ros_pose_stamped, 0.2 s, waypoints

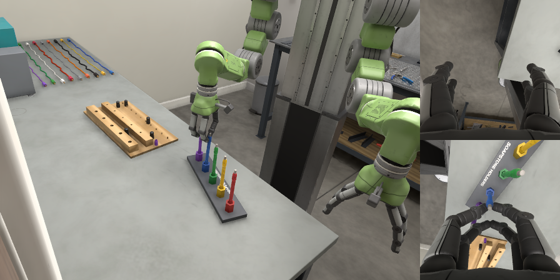R 409 -133 149, 0 0 -100, 98 19 0, 3, tips 17 -9 145, 18 10 146, -18 5 144, -18 -6 144. L 452 376 178, 0 0 -100, 0 -100 0, 126, tips 18 74 147, 18 -74 147, -18 -74 147, -18 74 147. Base. Camera 1054 394 670, -67 -51 -54, -65 76 8
right_pose: {position: {x: 0.4089, y: -0.1330, z: 0.1491}, orientation: {x: 0.638, y: 0.770, z: -0.001, w: 0.001}}
right_gripper: {position: 0.0035}
right_thumb: {thumb_x: 0.0174, thumb_y: -0.0092, thumb_z: 0.1451}
right_index: {index_x: 0.0184, index_y: 0.0103, index_z: 0.1457}
right_middle: {middle_x: -0.0184, middle_y: 0.0052, middle_z: 0.1437}
right_ring: {ring_x: -0.0184, ring_y: -0.0057, ring_z: 0.1436}
left_pose: {position: {x: 0.4518, y: 0.3759, z: 0.1778}, orientation: {x: -1.000, y: 0.000, z: 0.001, w: 0.000}}
left_gripper: {position: 0.1261}
left_thumb: {thumb_x: 0.0184, thumb_y: 0.0740, thumb_z: 0.1466}
left_index: {index_x: 0.0184, index_y: -0.0741, index_z: 0.1465}
left_middle: {middle_x: -0.0184, middle_y: -0.0741, middle_z: 0.1465}
left_ring: {ring_x: -0.0184, ring_y: 0.0741, ring_z: 0.1465}
base: {forward: 0.0000, left: 0.0000, turn_left: 0.000}

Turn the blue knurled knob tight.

right_pose: {position: {x: 0.3976, y: -0.1321, z: 0.1491}, orientation: {x: 0.830, y: 0.558, z: -0.003, w: 0.001}}
right_gripper: {position: 0.0022}
right_thumb: {thumb_x: 0.0175, thumb_y: -0.0112, thumb_z: 0.1456}
right_index: {index_x: 0.0184, index_y: 0.0117, index_z: 0.1458}
right_middle: {middle_x: -0.0184, middle_y: 0.0063, middle_z: 0.1437}
right_ring: {ring_x: -0.0184, ring_y: -0.0067, ring_z: 0.1436}
left_pose: {position: {x: 0.4514, y: 0.3761, z: 0.1777}, orientation: {x: -1.000, y: 0.000, z: 0.001, w: 0.000}}
base: {forward: 0.0001, left: 0.0001, turn_left: 0.000}
